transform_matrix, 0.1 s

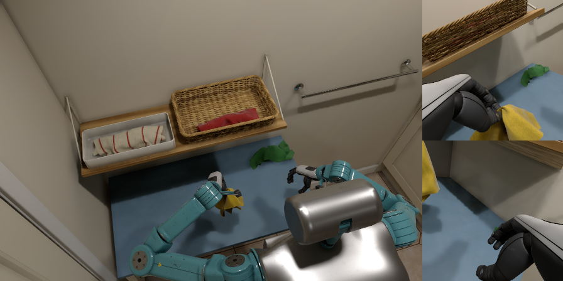R 395 -136 205, -8 30 -95, 95 31 1, 44, tips 15 17 124, 21 76 125, 4 76 125. L 395 177 327, -2 -31 -95, -100 7 0, 0, tips 16 -42 123, 21 -57 125, 5 -55 124. Base. Camera -164 346 1386, 60 -14 -79, -27 -96 -3
right matrix: -0.297 0.951 -0.083 0.395 0.904 0.308 0.297 -0.136 0.308 0.013 -0.951 0.205; gripper: 0.044; thumb: 0.015 0.017 0.124; index: 0.021 0.076 0.125; middle: 0.004 0.076 0.125
left matrix: -0.067 -0.998 -0.019 0.395 -0.948 0.070 -0.310 0.177 0.310 -0.003 -0.951 0.327; gripper: 0.000; thumb: 0.016 -0.042 0.123; index: 0.021 -0.057 0.125; middle: 0.005 -0.055 0.124
base: 0.000 0.000 0.000

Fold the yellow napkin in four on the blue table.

right matrix: -0.276 0.954 -0.112 0.400 0.858 0.298 0.419 -0.126 0.433 0.019 -0.901 0.215; gripper: 0.043; index: 0.021 0.075 0.125
left matrix: -0.067 -0.998 -0.019 0.395 -0.948 0.069 -0.310 0.178 0.310 -0.003 -0.951 0.338; thumb: 0.020 -0.073 0.105; index: 0.020 -0.034 0.113; middle: 0.005 -0.045 0.119
